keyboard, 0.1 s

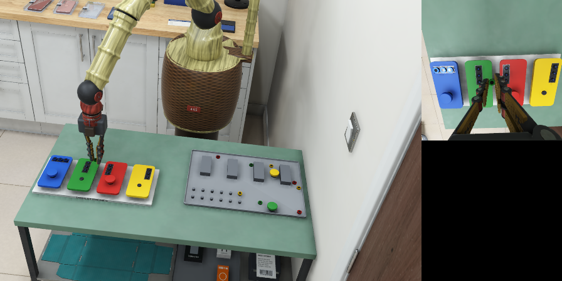R -320 1122 1275, 0 100 0, 100 0 -5, 15. Base. Camera 1220, 6 62 78, 100 -9 0

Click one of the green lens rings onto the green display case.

> a11 f7 w1 x15
